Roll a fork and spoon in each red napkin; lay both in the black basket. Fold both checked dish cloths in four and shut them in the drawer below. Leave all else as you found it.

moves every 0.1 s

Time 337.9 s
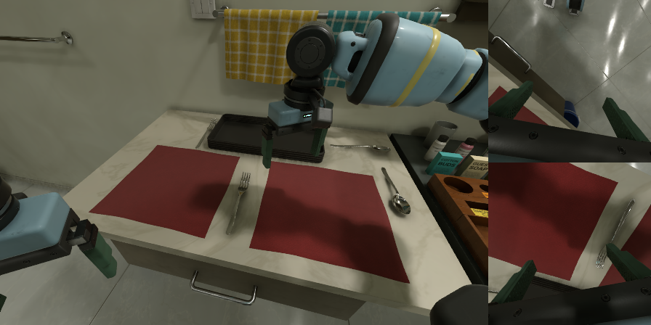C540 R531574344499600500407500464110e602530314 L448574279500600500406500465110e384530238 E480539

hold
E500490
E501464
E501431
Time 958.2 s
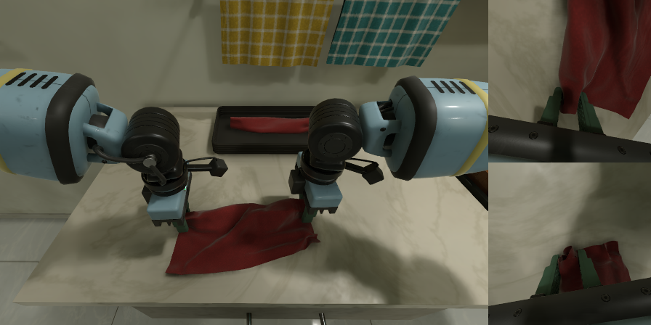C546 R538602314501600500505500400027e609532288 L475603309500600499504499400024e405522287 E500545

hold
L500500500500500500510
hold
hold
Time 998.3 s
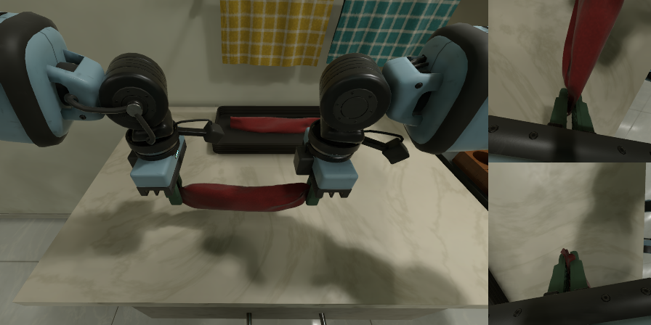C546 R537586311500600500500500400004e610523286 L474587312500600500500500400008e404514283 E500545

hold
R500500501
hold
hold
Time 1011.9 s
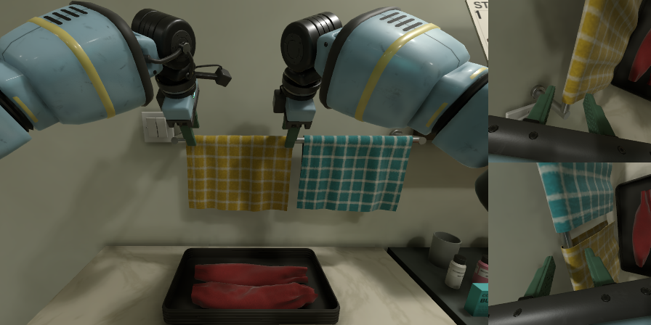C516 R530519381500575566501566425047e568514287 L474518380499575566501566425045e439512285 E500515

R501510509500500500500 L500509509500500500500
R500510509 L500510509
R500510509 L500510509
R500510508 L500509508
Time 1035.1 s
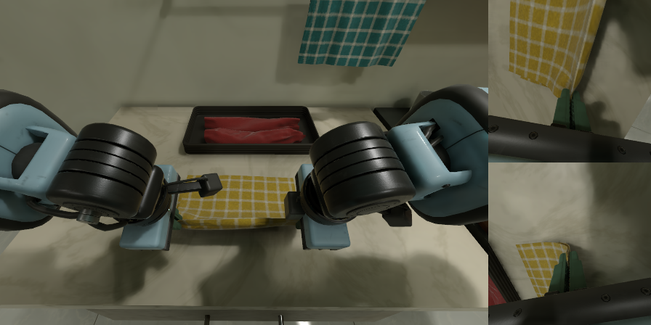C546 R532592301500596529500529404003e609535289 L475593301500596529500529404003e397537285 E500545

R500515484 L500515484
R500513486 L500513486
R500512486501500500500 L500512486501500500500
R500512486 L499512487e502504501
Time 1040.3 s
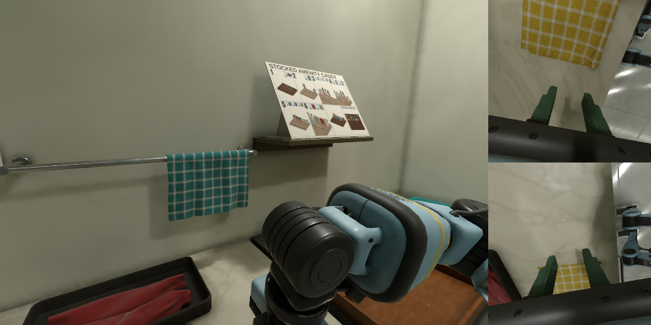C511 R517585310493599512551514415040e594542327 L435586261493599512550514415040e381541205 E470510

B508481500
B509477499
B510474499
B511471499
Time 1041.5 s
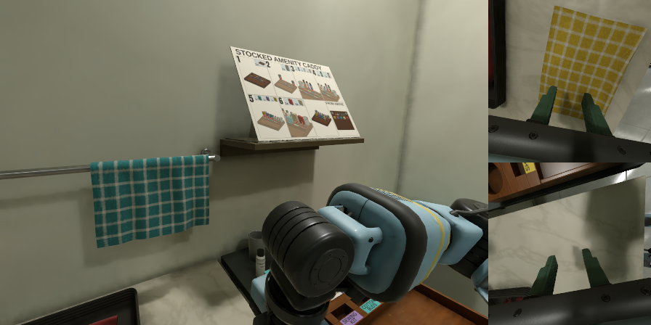C511 R517585310493599512551514415040e593542327 L435586261493599512550514415040e381541204 E470510

B513466500
B512468499
B512471499
B511474500
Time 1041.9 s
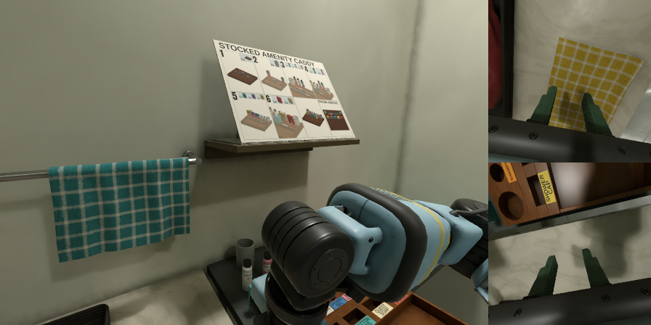C511 R517585310493599512551514415040e593542327 L435586261493599512550514415040e381541205 E470510

B509477500
B507481500
B506485500
B504489500
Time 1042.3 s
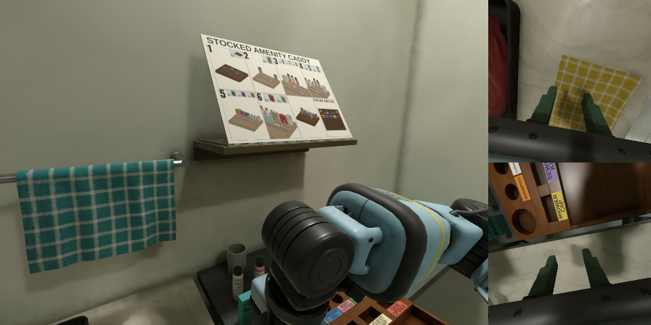C511 R517585310493599512551514415040e593543327 L435586261493599512550514415040e381541205 E470510

B502494499
hold
hold
hold
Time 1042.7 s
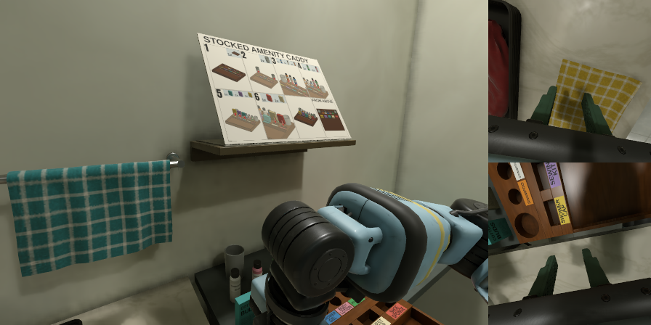C511 R517585310493599512551514415040e593543327 L435586261493599512550514415040e381541205 E470510

hold
hold
E504502
E524508
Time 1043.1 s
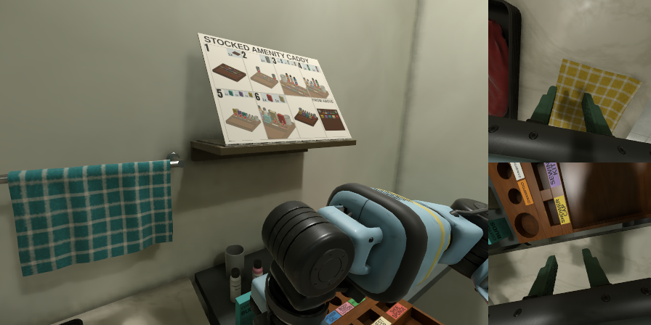C511 R517585310493599512550514415040e594542327 L435586262493599512550514414040e381541205 E470510

E554518
E583528
E598533
E592531
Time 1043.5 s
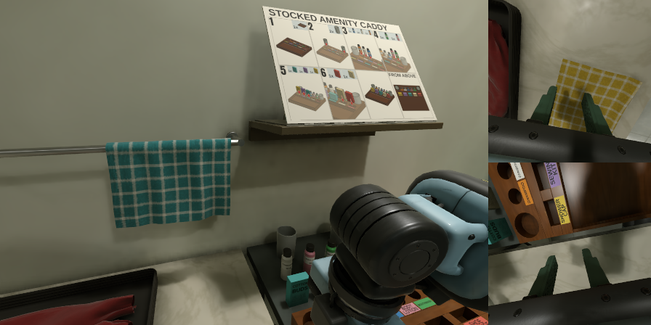C516 R540583303497599513523514404040e618540297 L447584281497599513523514404040e379539242 E487516

E565522
hold
hold
hold
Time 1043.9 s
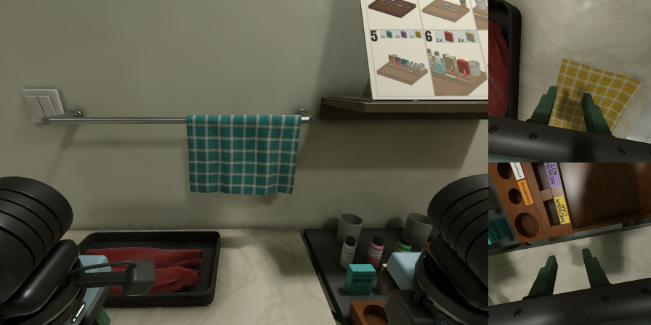C521 R555582294500599514502514401040e630539271 L460582293500599514501514401040e385538270 E500520

hold
hold
hold
R494486512503500499500 L504485512503500500500
R488471524507501498500 L509471524507500500500
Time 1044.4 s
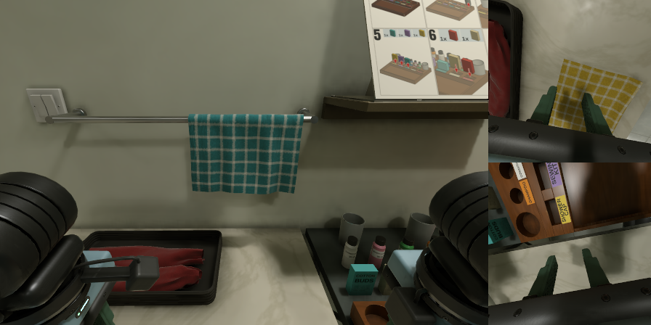C521 R554579296500599515501515401040e629538272 L461580295500599515501515401040e386537272 E500520

R485465529508501498500 L511466529508500500500
R485467529508501497503 L511466529508500500503
R486466529508500497500 L511465529508500500500
R485465528508500498500e478478509 L511465529508499500500e516481506
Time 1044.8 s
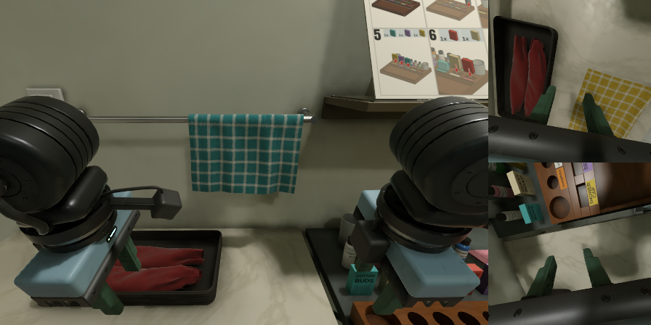C521 R548564308504596527501527404043e619530278 L465565308500596527501527404043e393530275 E500520

R486466528508501498500 L511466529508499500500e516481505
R486466528508501497500 L511466528508500500500e517483505
R485466529508501497500 L511465529508500500500e517485505
R485466528508501498500 L510465529508500500500e518484504
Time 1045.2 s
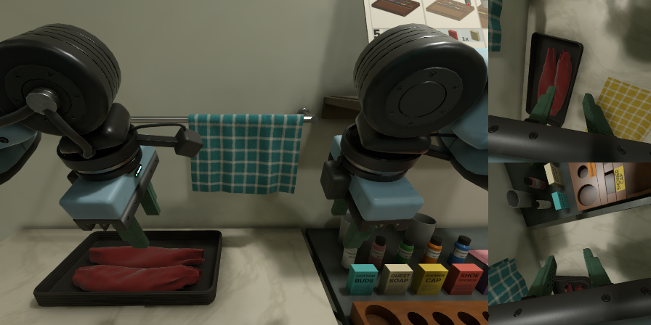C521 R541549321508592537501537407043e608521281 L470550321499593538502538407043e400522278 E500520

R486466528508500498500 L511465528508500500500
R487467528508500498503 L511467528508500500500
R491470532507501498500 L508470531507500500500
R496475535505501499500 L505474533505500500503
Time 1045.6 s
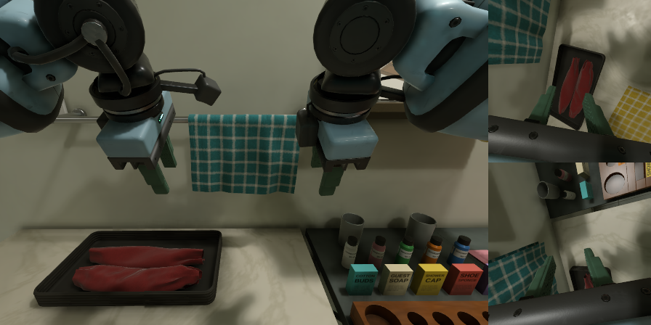C521 R536535333511588547501547412046e598514283 L474535333499588547501547412043e409516280 E500520

R499476537504500500500 L504476535504500500500
R499477536503500500500e480491501 L505476535504500500500
R499477536504500500500e477489501 L505475535504500500500
R498476536504500499500 L504476534504500500500
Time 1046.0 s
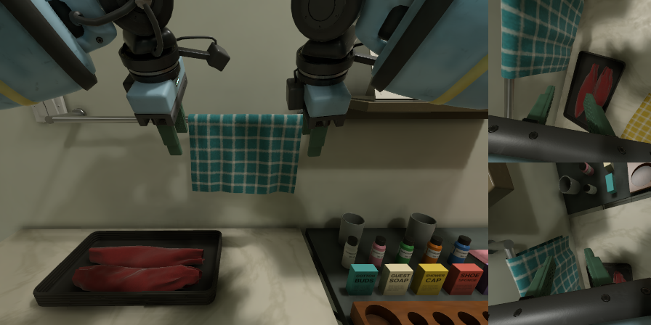C521 R535524349512585551501551414046e588510284 L475524349499586551501552414046e419512282 E500520

R498477536504500500500 L504476534504500499500
R498477536504500500503 L505476535504500499500
R499480532 L505479531503500500500
R499483527503500500500 L504482526503500500500
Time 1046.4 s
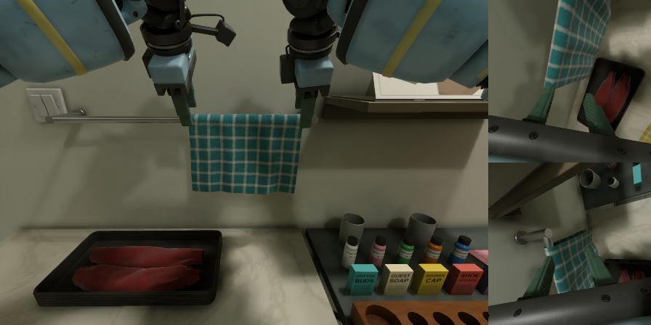C521 R534515364513583554501555416049e573507284 L477514363499584555502555416046e434508283 E500520

R499485524503500500500 L503484522503500500500
R499490514 L502490513
R499497505
L500500501
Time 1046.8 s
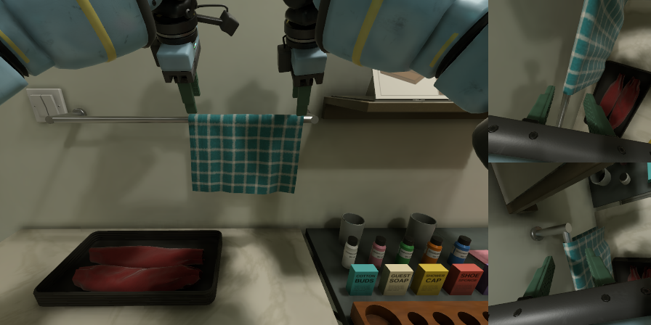C521 R534510370513582556501557418049e561506283 L478510369499582557502557418046e444507283 E500520

R500501501501500500500 L500500501501500500500
hold
R500500500
hold
hold
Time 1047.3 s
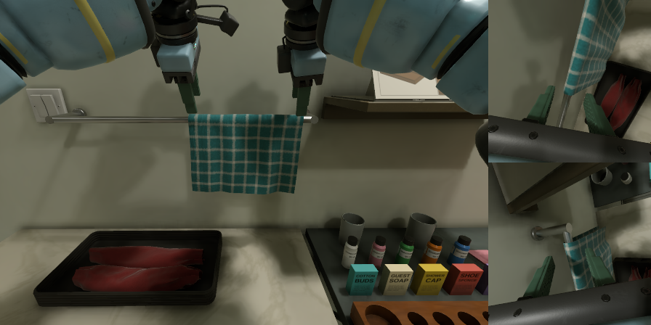C521 R534510370513581557501557418049e562507284 L478510369499582557502557418046e443507283 E500520

hold
R499500500
hold
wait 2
R500506504500500500497 L501507504
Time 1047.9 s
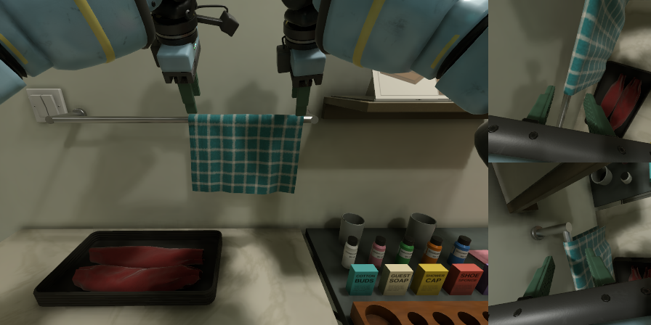C521 R534510370513581557501557418049e562507284 L478510369499582557502557418046e443507283 E500520

R500512508 L502514508
R500515510 L502517510
R500514509 L501515510
R500512508 L500512508
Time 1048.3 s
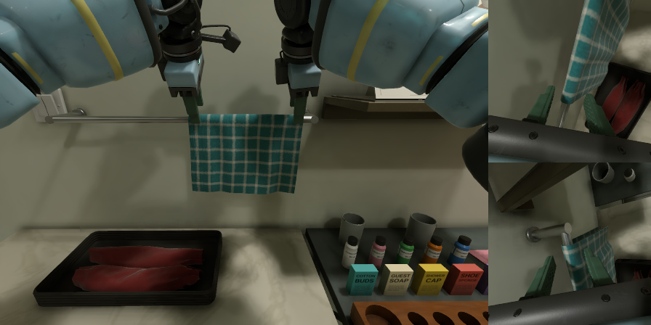C521 R534516374513581557501557418046e562510285 L478517373499582557502557418046e443510285 E500520

R501510507 L501510506500500500497
R501509506500500500497 L501510506
R502509506 L500509507
R502509507 L499509507
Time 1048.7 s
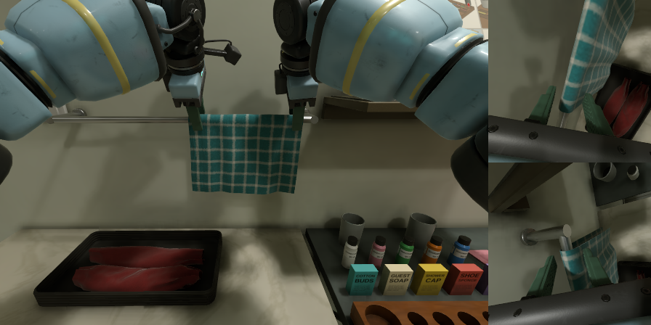C521 R534520377513581557501557418043e562512287 L478521376499582557502557418043e444512286 E500520

R501508506 L500508506
R500505503 L500505504
R500502501
hold
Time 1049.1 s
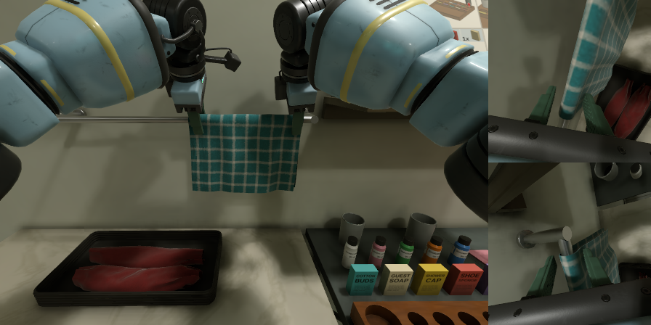C521 R534523379513581557501557418043e561513288 L478523378499582557502557418043e444513287 E500520

R500500500500500500497 L500500500500500500497
hold
R500500500500500500497
L500500499500500500497
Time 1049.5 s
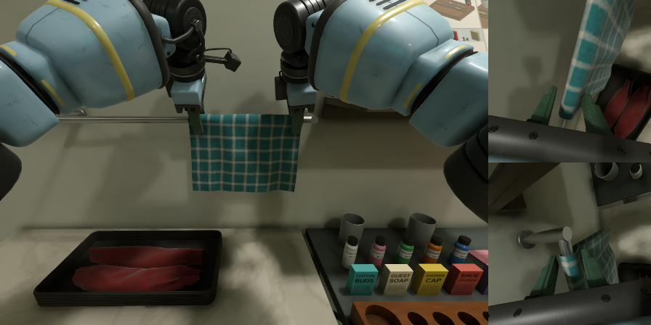C521 R534523379513581557501557418037e561513288 L478523378499582557502557418040e444513287 E500520

hold
L500500500
hold
R500500500500500500497 L500500500500500500497
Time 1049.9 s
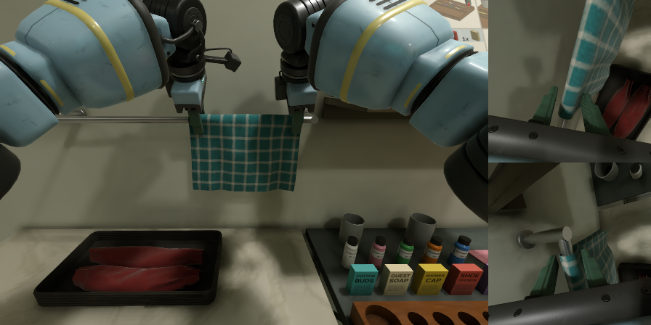C521 R534523379513581557501557418037e561513288 L478523377499582557502557418037e444513287 E500520

L500500500
R500500500500500500497 L500500500500500500497
hold
R500500500500500500497 L500500500500500500497
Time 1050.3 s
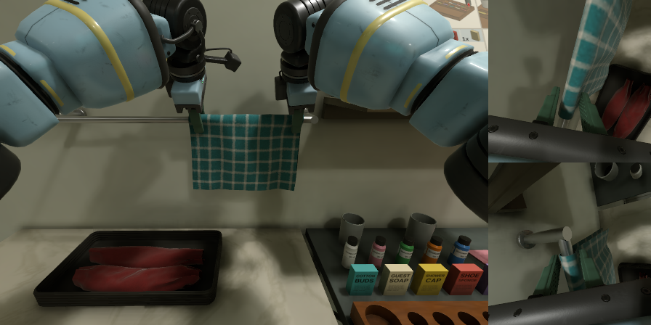C521 R534523379513581557501557418031e561513288 L478523377499582557502557418031e444513287 E500520

hold
R500500500500500500497 L500500500500500500497
hold
R500500500500500500497 L500500500500500500497
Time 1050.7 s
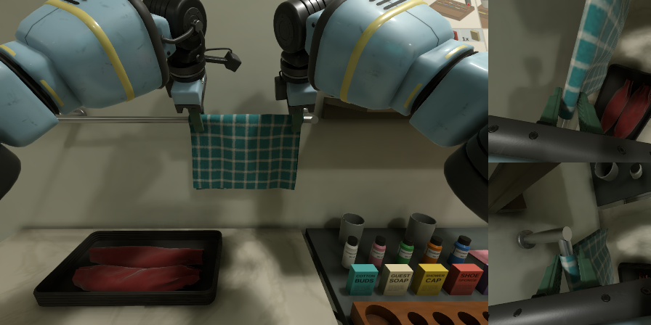C521 R534523379513581557501557418025e561513288 L478523377499582557502557418025e444513287 E500520

hold
R500500500500500500497 L500500500500500500497
hold
R500500501500500500497 L500500500500500500497
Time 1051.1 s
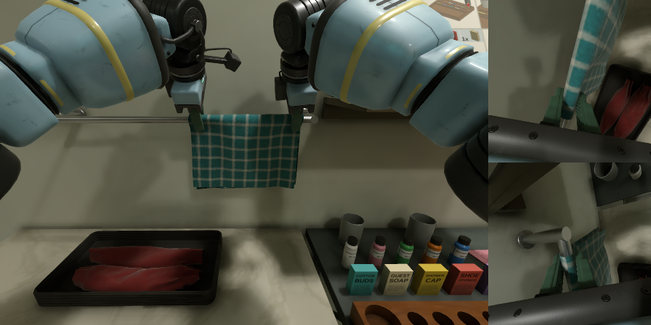C521 R534523379513581557501557418019e562513288 L478523377499582557502557418020e444513287 E500520

hold
hold
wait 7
L500500501
L500499502
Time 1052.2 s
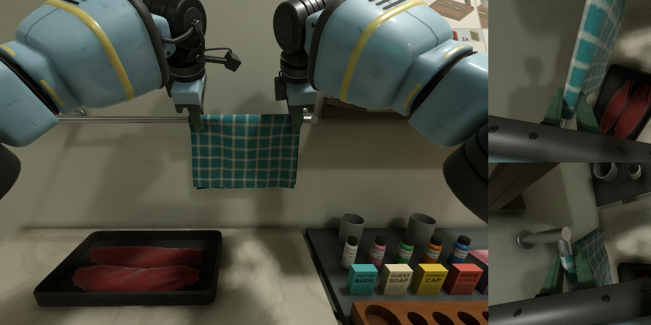C521 R534523379513582556501557418019e561513288 L478523378499582557502557418020e444514287 E500520

L500499502500500500505
L500499502
hold
hold
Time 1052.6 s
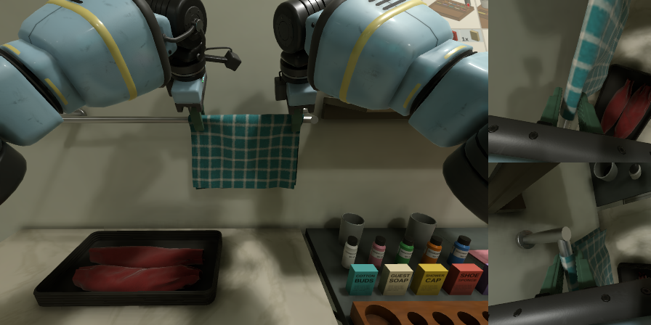C521 R534523379513582556501557418019e561513288 L478523378499582557502557418025e446513287 E500520

hold
hold
hold
L500501502
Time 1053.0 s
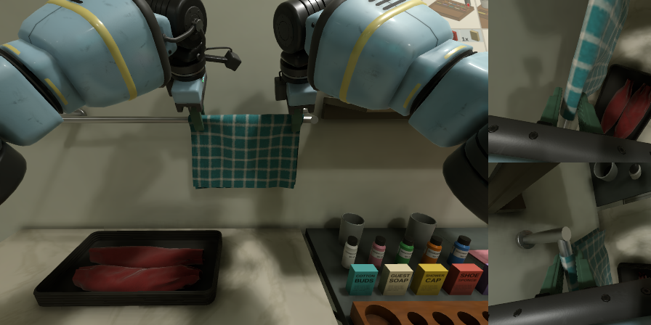C521 R534523379513582556501557418019e561513288 L478523378499582557502557418025e446513287 E500520

L500502503
L500503502
L500503502
L500502503
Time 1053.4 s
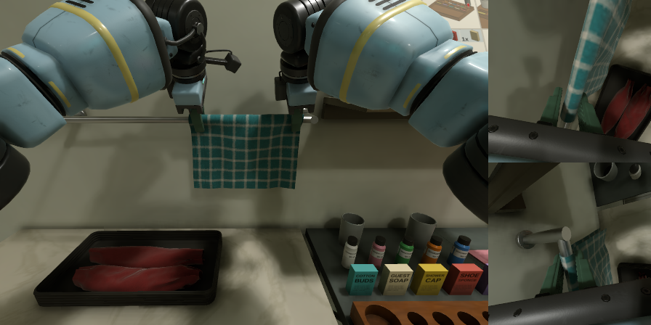C521 R534523379513582556501557418019e561513288 L478524379499582557502557418025e446514287 E500520

L500502502
L500502502
hold
hold
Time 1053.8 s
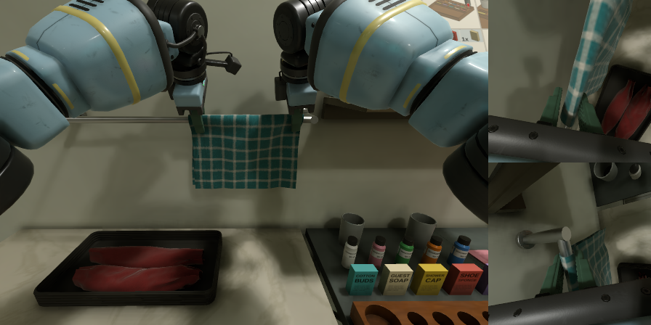C521 R534523379513582556501557418019e561513288 L478524379499582557502557418025e447514287 E500520

L500501501
hold
hold
hold
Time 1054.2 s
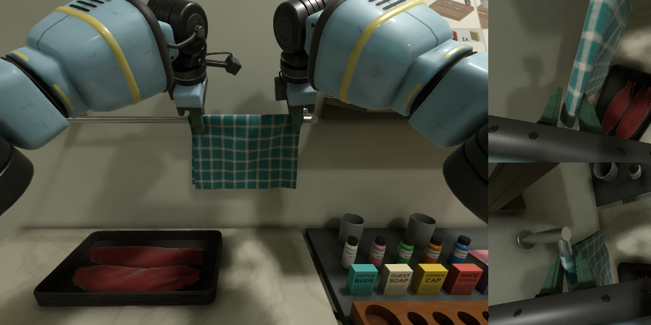C521 R534523379513582556501557418019e561513288 L478525379499582557502557418025e447514287 E500520

hold
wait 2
L500501500500501500497
L500502499
L499502500500500500497
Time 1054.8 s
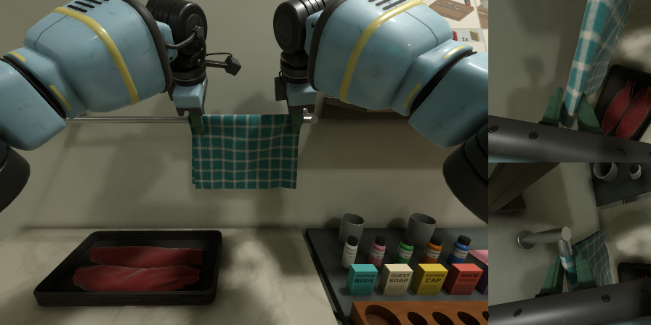C521 R534523379513582556501557418019e561513288 L478525379499582557501557418022e445514287 E500520

hold
L500501501500500500497
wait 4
L500499500
L500497498
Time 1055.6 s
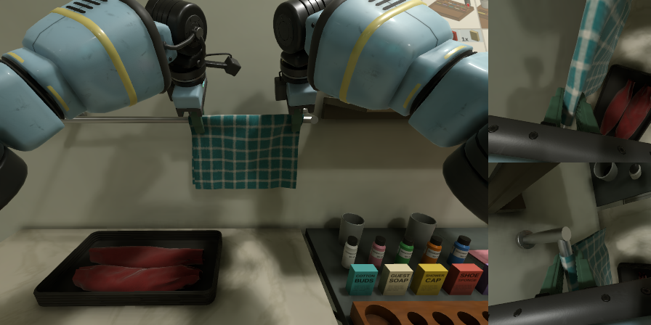C521 R534523379513582556501557418019e561513288 L478525379499582557501557418019e445514287 E500520

L500496497
R500500500 L500495497
R500498499 L500495497
R499497498 L500495497
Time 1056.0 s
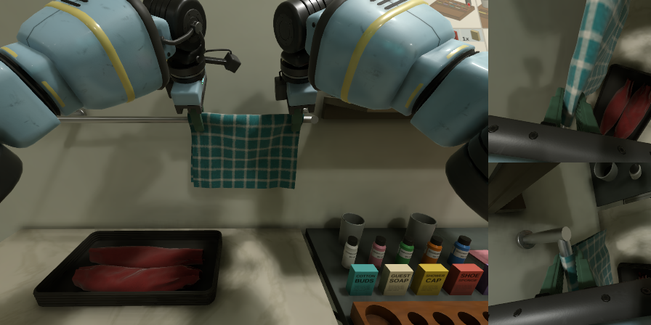C521 R534523378513582557501557418019e562513288 L478524378499582557501557418019e444514287 E500520

R499495497 L500495497
R499494497 L500495497
R499495497 L500495497
R499495497501500500500 L500495497
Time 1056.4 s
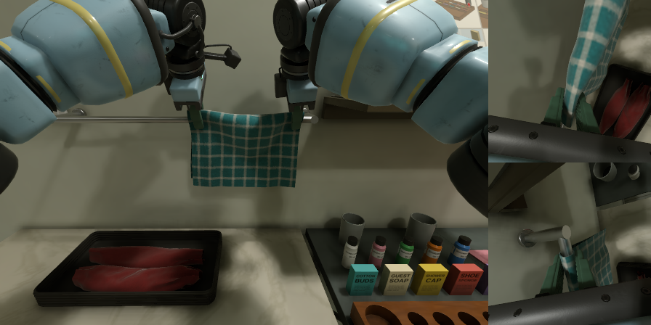C521 R534521377513582557501557418019e562512287 L478522377499582557501557418019e444513286 E500520

R499495497 L500496497
R500495497 L500496497
L500496498
R500498499
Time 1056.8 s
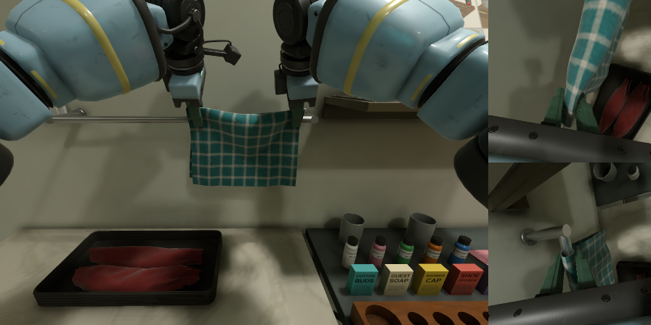C521 R534520376513581557501557418019e563512287 L478521376499582557501557418019e444512286 E500520

L500498499
hold
hold
hold
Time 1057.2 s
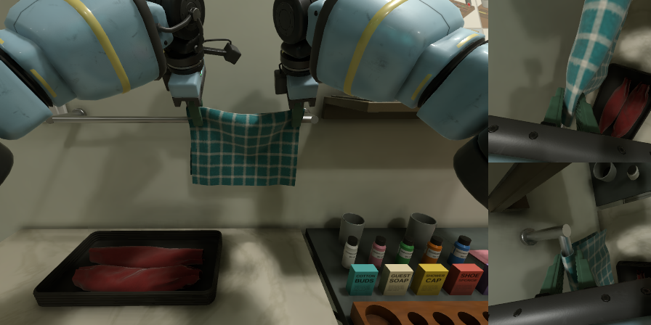C521 R534520376513581557501557418019e562512287 L478520376499582557501557418019e444512286 E500520

hold
R500498499500500500495 L500498499500500500495
R500497498 L500497499
R500496497 L500497498
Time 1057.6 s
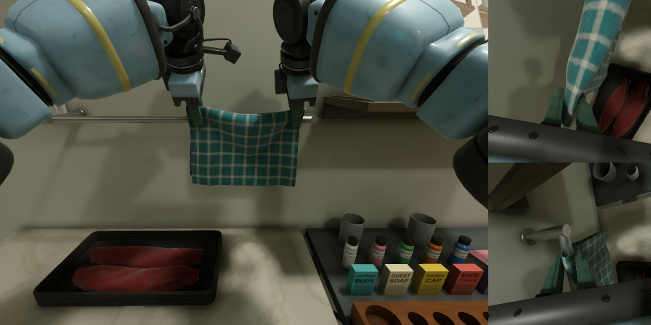C521 R534520376513581557501557418019e562512287 L478520375499582557501557418018e444512286 E500520

R499495497 L500496497501500500500
R499495497 L500495497
R499495497 L500495497
R499495497 L500496497501500500505
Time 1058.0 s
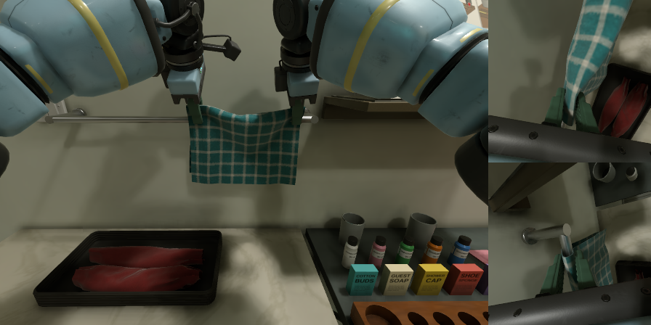C521 R534518375513581557501557418018e562511286 L478518374499582557501557418015e444511285 E500520

R499496498500500500505 L499499499500500500505
R500500500500500500505 L499500501499500500505
R500499499500500500505 L500499500500500500505
R500499500500500500505 L501499499500500500505
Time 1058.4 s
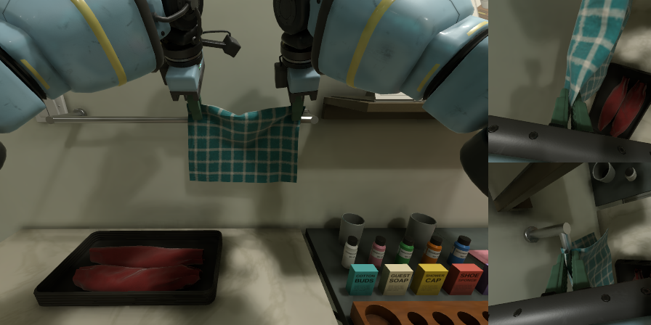C521 R533517374513581557501557418009e562510286 L478517374499582557501558418005e443510285 E500520

R499499499500500500505 L500499500500500500505
R499499499500500500505 L500498500500500500505
R500498499 L500499499500500500505
R500500500499500500505 L500499499
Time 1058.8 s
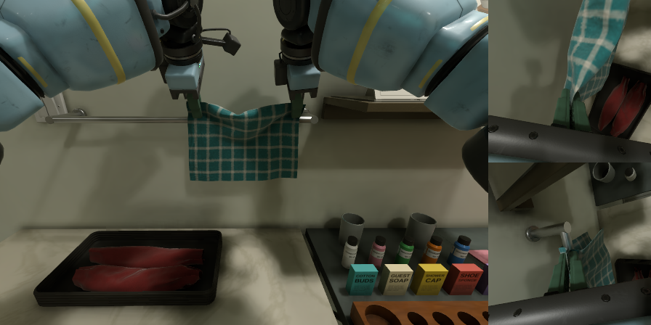C521 R533515374512581557501558418004e562510286 L478517373499582558501558418003e443510285 E500520

R500502500499500500505
R500502500
R501502501500500500505
hold
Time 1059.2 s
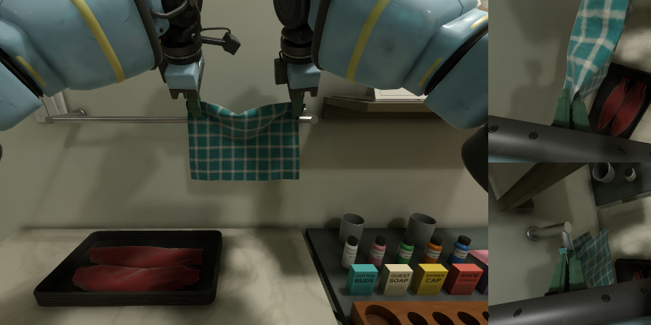C521 R533515374512581557501558418003e562510286 L478517373499582557501557418003e443510285 E500520

hold
hold
hold
hold
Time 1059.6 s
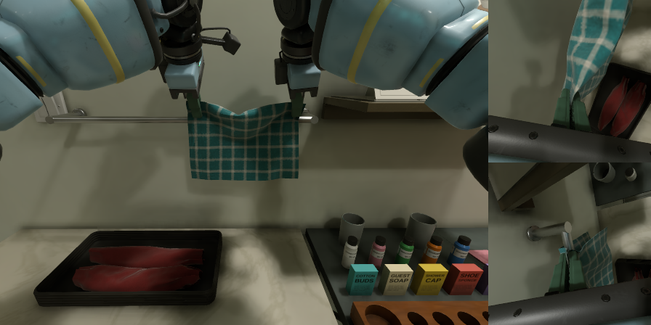C521 R533515374513581558501558418003e562510286 L478517373499582558501558418003e443510285 E500520

hold
hold
hold
hold
